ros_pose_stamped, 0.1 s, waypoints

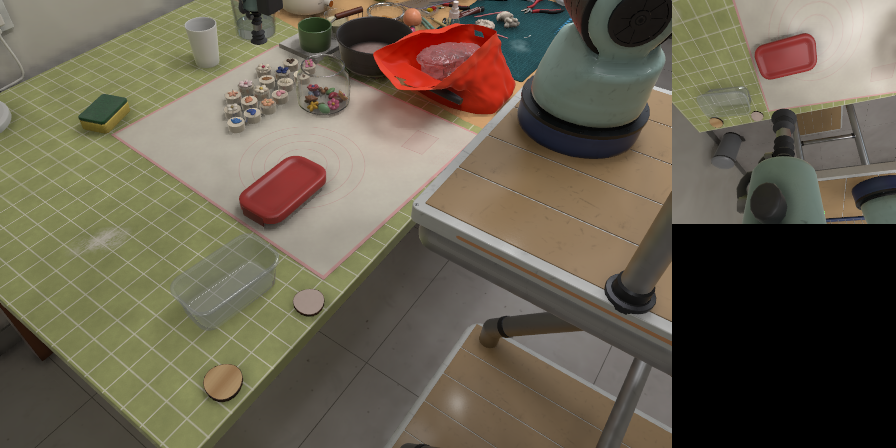R 688 152 1056, 0 0 -100, 0 -100 0, 40. Camera 137 684 1455, 42 -55 -72, -80 -61 -1
pose: {position: {x: 0.6882, y: 0.1518, z: 1.0564}, orientation: {x: 1.000, y: -0.001, z: -0.001, w: 0.000}}
gripper: {position: 0.0400}

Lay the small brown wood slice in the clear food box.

pose: {position: {x: 0.6700, y: 0.1900, z: 1.0411}, orientation: {x: 1.000, y: 0.000, z: -0.001, w: 0.000}}
